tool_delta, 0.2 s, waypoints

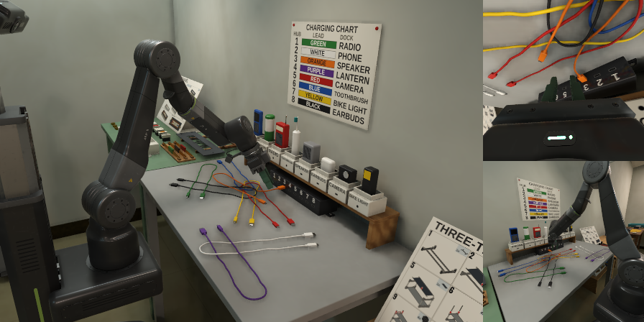R 106 551 1230, 49 87 -5, 10 0 100, 25. Base. Camera 610, 0 36 93, 100 -1 0

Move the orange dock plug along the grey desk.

R518474492528502550500 B500500500
